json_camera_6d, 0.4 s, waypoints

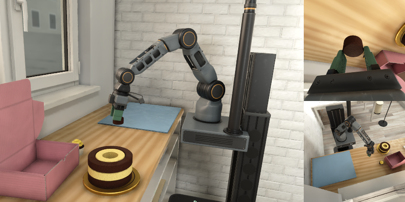R -165 68 1107, -24 96 17, 33 24 -91, 47. Base. Camera 475, 5 -97 -23
{"arm": {"position": [-0.165, 0.068, 1.107], "rotation": [0.914, 0.165, 0.370, 0.326, 0.243, -0.914], "gripper": 0.047}, "base": [0.000, 0.000, 0.000]}

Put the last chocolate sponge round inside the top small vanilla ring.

{"arm": {"position": [-0.155, 0.095, 0.954], "rotation": [0.803, 0.107, 0.587, 0.555, 0.226, -0.801], "gripper": 0.047}, "base": [0.000, 0.000, 0.000]}
